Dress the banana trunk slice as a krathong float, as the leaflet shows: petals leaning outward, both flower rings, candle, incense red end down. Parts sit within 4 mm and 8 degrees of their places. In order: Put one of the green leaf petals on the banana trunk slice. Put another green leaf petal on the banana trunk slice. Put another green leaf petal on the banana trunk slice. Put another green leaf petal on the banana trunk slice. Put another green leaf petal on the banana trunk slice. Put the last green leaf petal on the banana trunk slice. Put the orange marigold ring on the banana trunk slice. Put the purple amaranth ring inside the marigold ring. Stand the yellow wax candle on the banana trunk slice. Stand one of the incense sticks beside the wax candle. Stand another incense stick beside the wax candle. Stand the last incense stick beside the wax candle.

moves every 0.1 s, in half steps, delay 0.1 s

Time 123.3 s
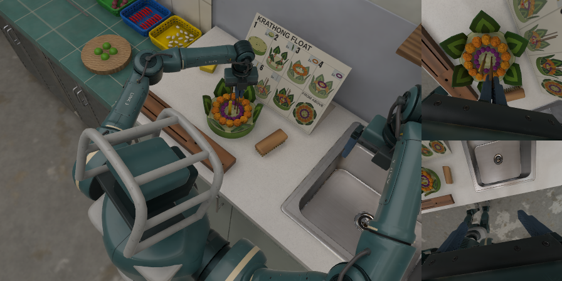C559 R583666332499600500575500434110e557645270 L526760454500600500600500508004e455698432

L500500500500500500511
hold
hold
hold
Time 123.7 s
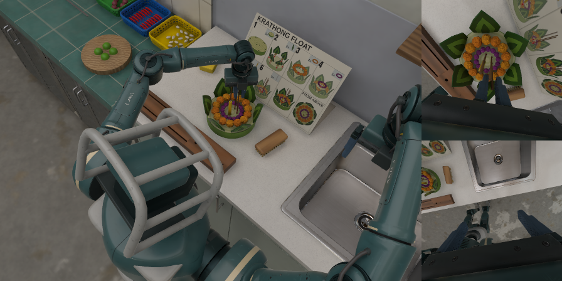C559 R583666332499600500575500434110e557645270 L526760454500600500600500508015e455698432

L500498500
L500486500
L500466500
L500442500
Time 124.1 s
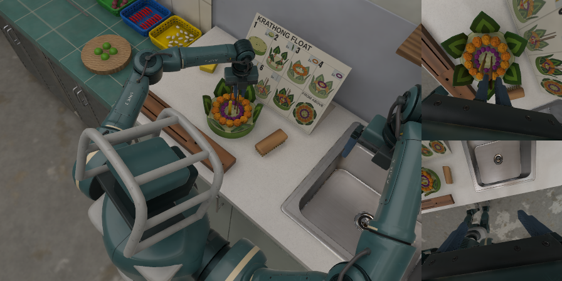C559 R583666332499600500575500434110e557645270 L526756454500600500600500508015e454697432

L502422496
L511416469
L524422437
L548454415
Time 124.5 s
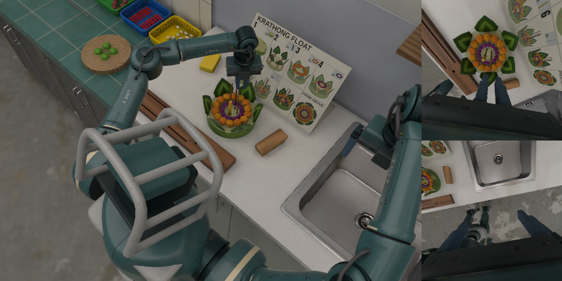C559 R583666332500600500575500434110e557645270 L529739447501600500600499508015e456689430

L571490409
L592518413
L599534424
L592536431
